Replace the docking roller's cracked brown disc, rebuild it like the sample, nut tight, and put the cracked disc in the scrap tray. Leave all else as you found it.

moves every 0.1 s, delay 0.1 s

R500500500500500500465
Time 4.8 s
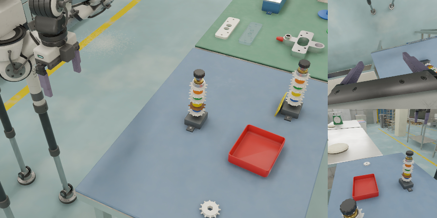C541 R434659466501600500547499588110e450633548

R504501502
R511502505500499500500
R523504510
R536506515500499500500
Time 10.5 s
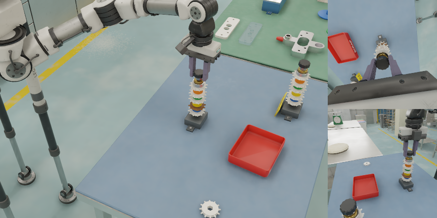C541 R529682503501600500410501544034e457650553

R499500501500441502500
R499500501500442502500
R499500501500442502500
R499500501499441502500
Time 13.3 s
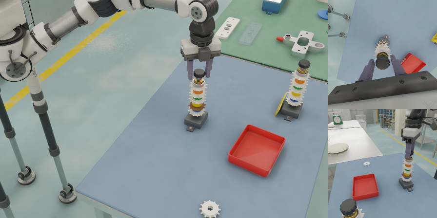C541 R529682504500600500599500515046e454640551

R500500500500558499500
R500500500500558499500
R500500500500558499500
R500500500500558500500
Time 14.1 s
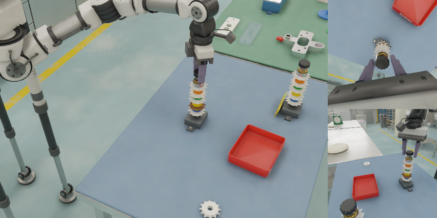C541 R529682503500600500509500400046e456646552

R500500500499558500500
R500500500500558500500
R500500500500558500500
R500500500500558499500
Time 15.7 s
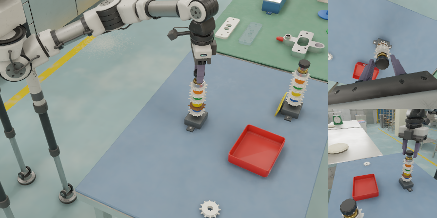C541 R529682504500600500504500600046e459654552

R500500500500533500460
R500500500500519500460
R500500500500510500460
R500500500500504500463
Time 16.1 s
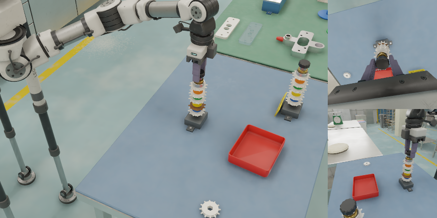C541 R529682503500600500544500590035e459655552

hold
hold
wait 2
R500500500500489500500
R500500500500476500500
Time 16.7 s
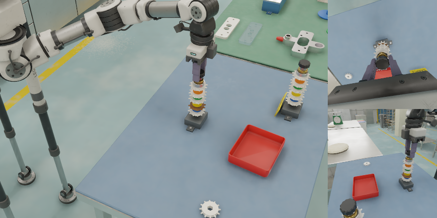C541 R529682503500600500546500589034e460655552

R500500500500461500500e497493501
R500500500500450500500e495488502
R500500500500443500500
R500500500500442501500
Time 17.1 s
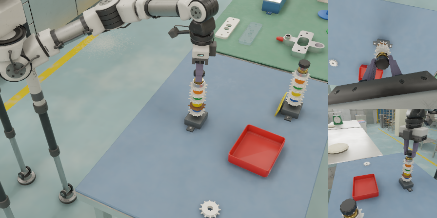C541 R529682503500600500499500600034e458652552

R500500500500442501500
R500500500500442501500
R500500500500441501500
R500500500500441501500
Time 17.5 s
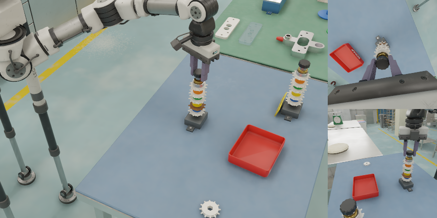C541 R529682503501600500426500568034e457650552

R500500500500441501500
R500500500500442501500
R499500500499442502500
R499500500499442502500
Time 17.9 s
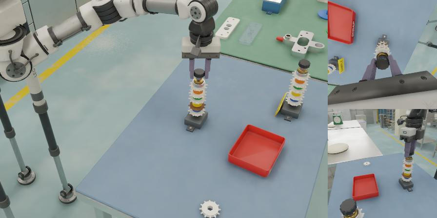C541 R529682503501600501400501492034e457647552

R499500500499441502500
R499500500500441502500
R499500500499442502500e499498499
R499500500499442502500
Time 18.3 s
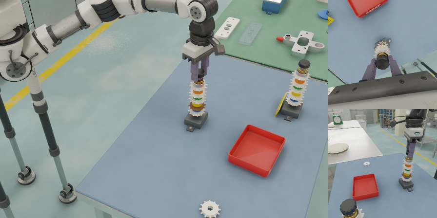C541 R529682503501600501438501422034e456645552

R499500500499441502500
R499500500499441501500
R499500500499442501500
R499500500499442501500
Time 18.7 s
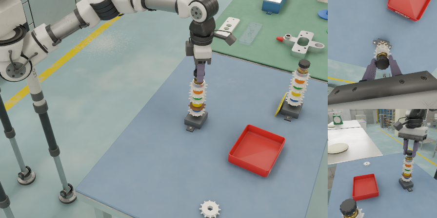C541 R529682504501600501515501401034e455643551

R499500500499441501500
R499500500499441501500e499497500
R499500499499442501500e501503502
R499500499499442501500e502505502
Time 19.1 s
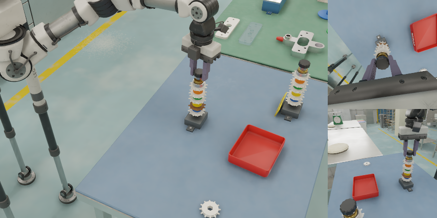C541 R529682504500600501583500444034e454640550

R499500499499442501500
R499500500499443501500
R500500500500454501500
R500501500500466501512
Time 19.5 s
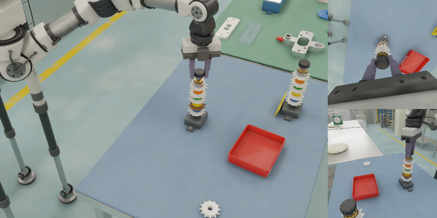C541 R529682504500600500598500521034e454640550

R500501499500480500500
R500501499500490501500
hold
R500500500500501500500
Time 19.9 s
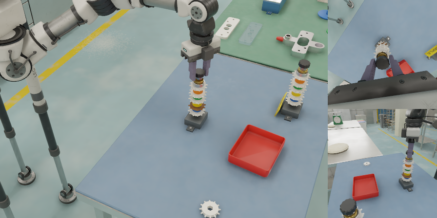C541 R529682503500600500585500552045e453638550

R500499501500511500500
R500499501500522500500
R500500500499538500500
R500500500499550499500
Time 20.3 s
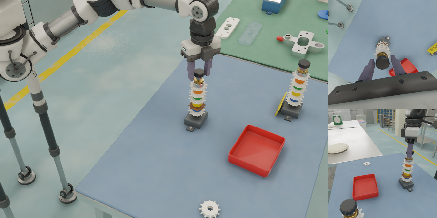C541 R529682504500600500592500539046e453639550

R500500500500557499500
R500500500500558499500
R500500499500558500500
R500500500500558500500
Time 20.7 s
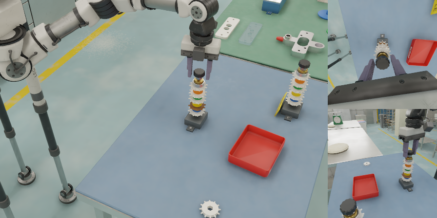C541 R529682503500600500594500466046e455642551

R500500500500559499500
R500500500499558499500
R500500500500558499500
R500501500500558500500
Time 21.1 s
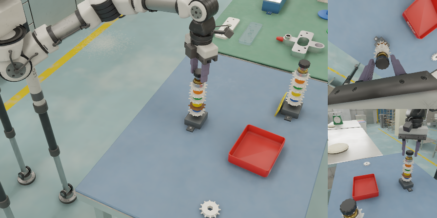C541 R529682503500600500540500408046e456645552

R500500500500558500500
R500500500500558500500
R500500500500558499500
R500500500500558499500
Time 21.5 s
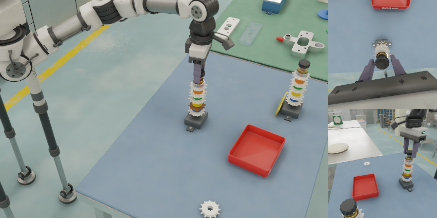C541 R529682503500600500461500408046e457648552

R500500500500558500500
R500500500500558500500
R500500500499559500500
R500500501500558500500
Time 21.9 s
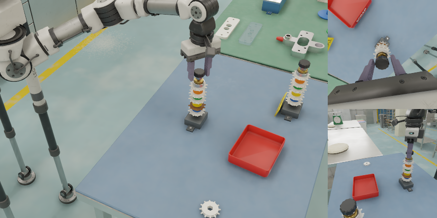C541 R529682503500600500406500466046e458650552

R500500500500558499500
R500500499500558499500
R500500500500558500500
R500500500500558500500
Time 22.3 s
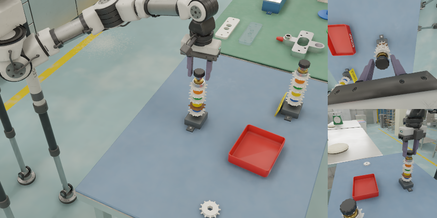C541 R529682503500600500411500545046e458652552

R500500500500558500500
R500500501500558499500
R500500500500558499500
R500500500500557500500
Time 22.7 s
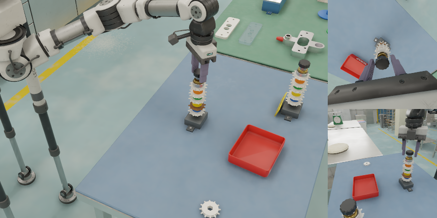C541 R529682503500600500472500596046e459653552

R500500500500547500500
R500500500500533500460
R500500500500519500460
R500500500500510500460
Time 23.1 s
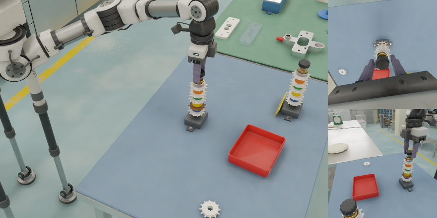C541 R529682504500600500536500593046e459654552

hold
R500500500
R500500500500500500465
hold
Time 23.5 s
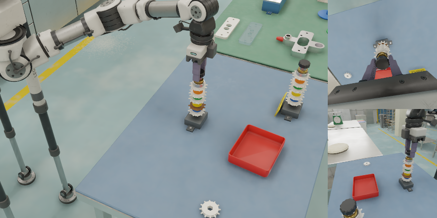C541 R529682503500600500544500590034e459655552

hold
hold
R500500500500489500500
R500500500500476500500
R500500500500461500500
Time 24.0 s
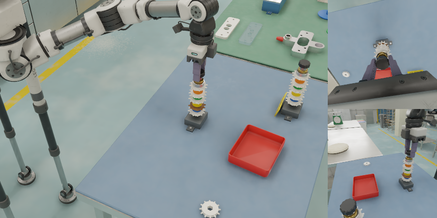C541 R529682503500600500536500593034e459655552

R500500500500450500500
R500500500500443501500
R500500500500442501500
R500500500500442501500
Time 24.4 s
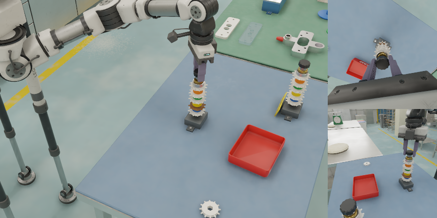C541 R529682503500600500467500594034e459653552

R500500500500441501500
R500500500500441501500
R500500500500442501500
R500500500500442501500
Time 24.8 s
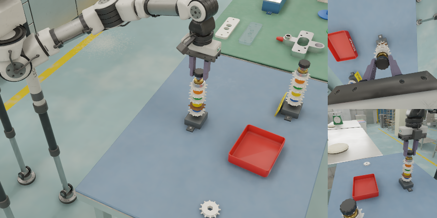C541 R529682503501600500408501540034e458652552

R500500500499441501500
R500500500499441501500
R499500500499442501500
R499500500499442501500
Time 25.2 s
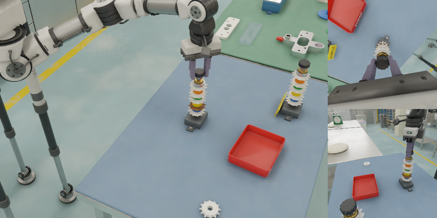C541 R529681503501600500408501461034e457649552

R499500500499441502500
R499500500499441502500
R499500500499442502500e499498499
R499500500499442501500
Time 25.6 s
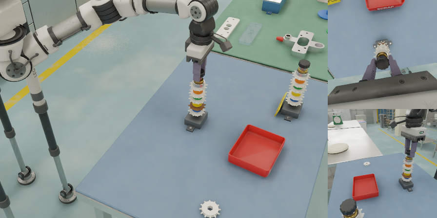C541 R529681503501600501466501406034e457647552

R499500500499442501500
R499500500499441501500
R499500500499441501500
R499500500499442501500
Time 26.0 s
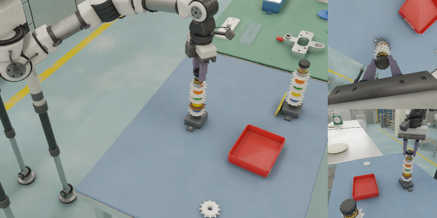C541 R529681504501600501546501411034e456645551

R499500500499442501500
R499500499499441501500
R499500499499441500500
R499500499499442500500
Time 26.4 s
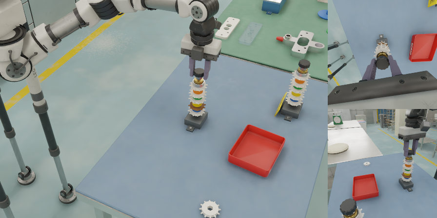C541 R529681504500600501596500473034e455642551

R500500500499444500500
R500500500500454500500
R500500500500466500512
R500501499499480500500
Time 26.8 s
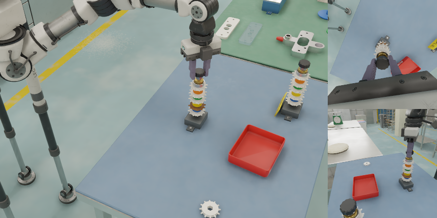C541 R529681504500600501591500542034e453639550

R500501499500490500500
hold
R500500500500501500500
R500499501499511500500
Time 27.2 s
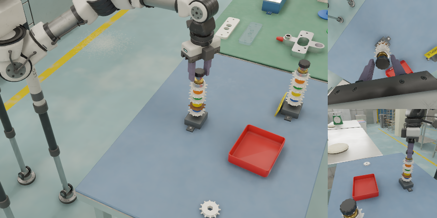C541 R529681503500600501584500554046e453638549

R500500501499523500500
R500500500500538500500
R500500500500550500500
R500500499500557499500
